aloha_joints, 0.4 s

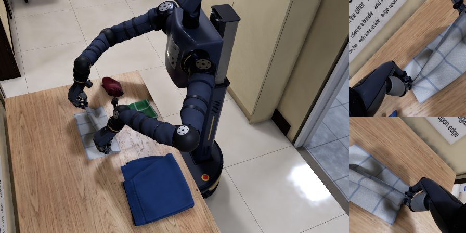R joints 64 16 -66 87 52 -91 52, 541 -4 863, -36 -1 -93, 92 18 -36, 0, tips 17 44 123, 23 52 126, 8 50 127, -13 47 122, -27 48 109. L joints 87 63 -106 120 52 -61 68, 486 248 848, -14 0 -99, -99 3 14, 0, tips 13 -41 124, 22 -49 125, 2 -49 126, -12 -47 121, -27 -48 109. Torso joints 654. Base. Camera 552 1165 2046, -25 -62 -74, -95 31 6
[1.524, 1.094, -1.853, 2.091, 0.900, -1.062, 1.185, 0.00, 0.013, -0.041, 0.124, 0.022, -0.049, 0.125, 0.002, -0.049, 0.126, -0.012, -0.047, 0.121, -0.027, -0.048, 0.109, 1.109, 0.275, -1.150, 1.519, 0.914, -1.589, 0.909, 0.00, 0.017, 0.044, 0.123, 0.023, 0.052, 0.126, 0.008, 0.050, 0.127, -0.013, 0.047, 0.122, -0.027, 0.048, 0.109, 0.654, 0.000, 0.000, 0.000]

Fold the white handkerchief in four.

[1.502, 1.069, -1.858, 2.036, 0.905, -1.039, 1.164, 0.00, 0.020, -0.072, 0.108, 0.018, -0.029, 0.116, 0.005, -0.039, 0.121, -0.012, -0.047, 0.122, -0.027, -0.048, 0.109, 1.121, 0.208, -1.153, 1.330, 0.951, -1.567, 0.812, 0.00, 0.020, 0.073, 0.108, 0.019, 0.032, 0.117, 0.005, 0.038, 0.120, -0.013, 0.047, 0.122, -0.027, 0.048, 0.109, 0.654, 0.000, 0.000, 0.000]
